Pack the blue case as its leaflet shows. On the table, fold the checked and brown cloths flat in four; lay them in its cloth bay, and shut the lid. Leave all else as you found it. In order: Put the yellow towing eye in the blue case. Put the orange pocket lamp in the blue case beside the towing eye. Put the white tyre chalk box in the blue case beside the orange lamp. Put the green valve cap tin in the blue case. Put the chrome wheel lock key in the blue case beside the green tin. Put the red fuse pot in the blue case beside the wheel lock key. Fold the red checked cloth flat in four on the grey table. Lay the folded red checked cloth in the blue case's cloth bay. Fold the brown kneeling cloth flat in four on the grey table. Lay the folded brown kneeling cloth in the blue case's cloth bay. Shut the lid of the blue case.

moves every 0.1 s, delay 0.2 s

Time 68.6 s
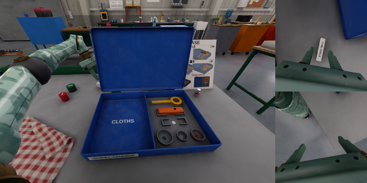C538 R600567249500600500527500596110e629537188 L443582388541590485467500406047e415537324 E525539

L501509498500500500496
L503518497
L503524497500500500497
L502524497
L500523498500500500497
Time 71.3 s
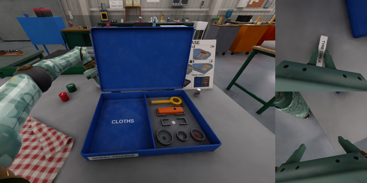C538 R600567249500600500527500596110e629537188 L444596387541590485467500406021e412544323 E525539

L494458498
L487451495
L471461490500498499500
L457478483500497499500
L454492472500496500500
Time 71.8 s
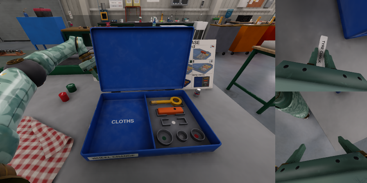C538 R600567249500600500527500596110e629537188 L440578386541590486467500406021e408536321 E525539

L463498462499496500500
L481500451499496500500
L498500445499496500500
L510499442500496500500
L517499443500496499500
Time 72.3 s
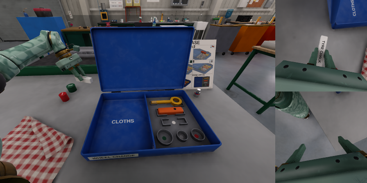C538 R600567249500600500527500596110e629537188 L423575368542590489474500403021e383539301 E525539

L521499444499497499500
L524499446499497499500
L530499449499496499500
L536500453499496499500
L544500462499496499500
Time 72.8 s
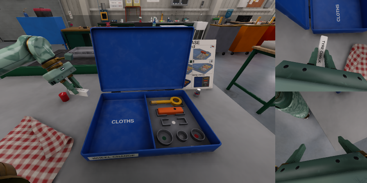C538 R600567249500600500527500596110e629537188 L432575339542590493481501402021e371541282 E525539

L551499470499496499500
L556499480499497499500
L558499487499497499500
L560499492499497499500
L561499494499496499500e531492547
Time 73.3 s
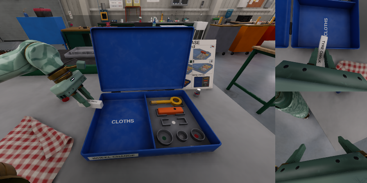C538 R600567249500600500527500596110e629537188 L456575323543590495488501401021e374540289 E525539

L561499494500496499500e539489547
L560499494500497499500e544490545
L561499494500497499500e548491543
L561499495500496499500e552491539
L561499495500496499500
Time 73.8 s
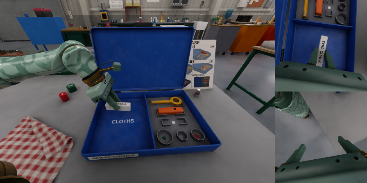C538 R600567249500600500527500596110e629537188 L483575320543590497494500400021e389537308 E525539

L561499494500497499500
L561500494500497499500
L561500494500496499500
L560500494500496499500
L558501494500497499500
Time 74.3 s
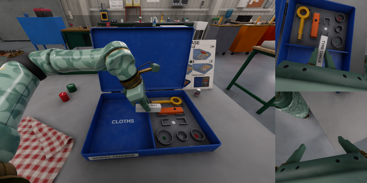C538 R600567249500600500527500596110e629537188 L514575317543590500500500400021e418533325 E525539

L548510495500497499500
L535521496
L519527498
L507527499
L502517499
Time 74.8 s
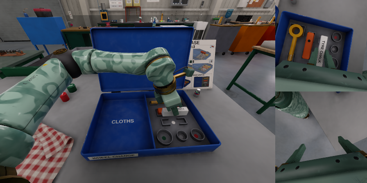C538 R600567249500600500527500596110e628537188 L539580315543590502505500400021e444534329 E525539

L500506499
L500500499501500500500
L500500499
hold
hold
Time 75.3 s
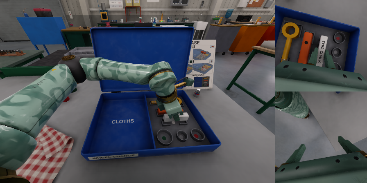C538 R600567249500600500527500596110e629537188 L541587315544590503505500400021e446538329 E525539

hold
L499499500499500504500
L499500500499499508500
L499500499499499510500
L498501499500500509500
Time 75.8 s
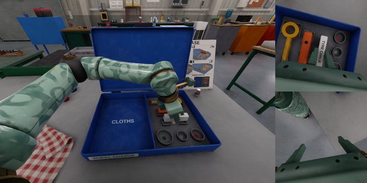C538 R600567249500600500527500596110e629537188 L541587315539592502506500400021e448536329 E525539

L498504499500500506500
L499508500
L504508500
L507506500500500499500
L504505500500500496500
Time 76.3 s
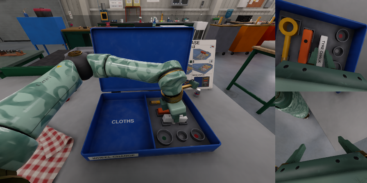C538 R600567249500600500527500596110e629537188 L541590315530595502506500400021e453535328 E525539

L501504500501500492500
L500507500501500490500
L500508500501500490500
L500506499
L500503499500500498500
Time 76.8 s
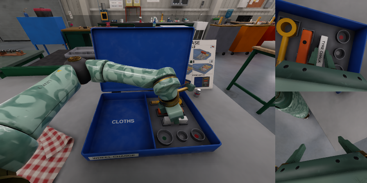C538 R600567249500600500527500596110e629537188 L542593315542591503506500400021e448541329 E525539

L500502499
hold
hold
L500502499500500500510
hold
hold
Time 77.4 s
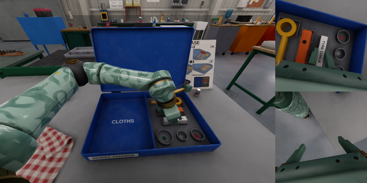C538 R600567249500600500527500596110e629537188 L541594315543590503506500400029e447542329 E525539

hold
L499493500
L499481500
L494468501e493479500
L483460503500500501500
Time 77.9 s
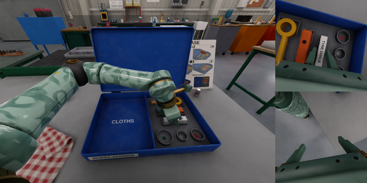C538 R600567249500600500527500596110e629537188 L541591315543590503507500400031e446540329 E525539

L469466506500500502500
L455481510499500504500
L446494512499500505500
L443499513499500505500
L443501512500500505500
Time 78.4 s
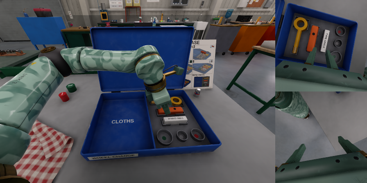C538 R600566249500600500527500596110e629537188 L524578319539592503507500400031e430531327 E525539

L444501512500500505500
L443501513500500505500
L443501513499500505500
L442501513499501505500
L443500513499501505500
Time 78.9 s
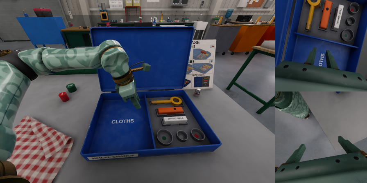C538 R600566249500600500527500596110e629537188 L495578326532595503507500400031e405532319 E525539

L443500512499500506500
L443500512500500506500
L442501513500500505500
L442501513500500505500
L442500514500500506500
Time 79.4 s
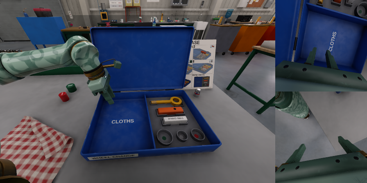C538 R600566249500600500527500596110e629537188 L466578333525597502506500400031e386535305 E525539

L443500514500500506500
L444501516499500506500
L445501520499500505500
L447501524500500505509
L448501528500500506500
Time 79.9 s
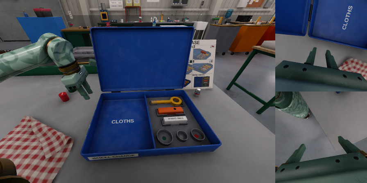C538 R600566249500600500527500596110e629537188 L438578342517599501506500400031e376539293 E525539

L451500532500500506510
L454500536500500506500
L456501539500499506510
L458501541500499506500e513491520
L459500542500500506510e517488523
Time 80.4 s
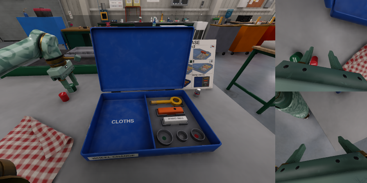C538 R600566249500600500527500596110e629537188 L414578359509600500506500400061e378539295 E525539

L460499542501500506500e521487527
L465502537501500505504
L474504528501500504500
L484505516500500503500
L492503507
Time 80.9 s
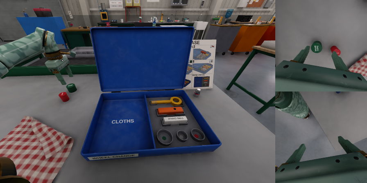C538 R600567249500600500527500596110e629537187 L397578377502600500506500400075e386535305 E525539

hold
L499500500501500501500
hold
hold
hold
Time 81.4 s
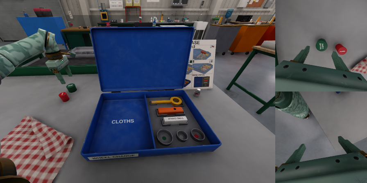C538 R600567249500600500527500596110e629537188 L394580380500600500506500400075e389534308 E525539

L500509499500500500495
L500519498
L500525498500500500494
L500524499
L500522499500500500496
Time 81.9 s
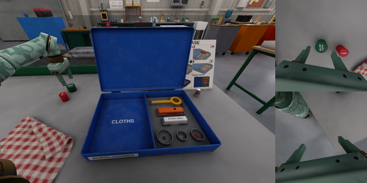C538 R600567249500600500527500596110e629537188 L394586380500600500506500400064e388536307 E525539

L500519499
L500511499
hold
hold
L499499500500500500495
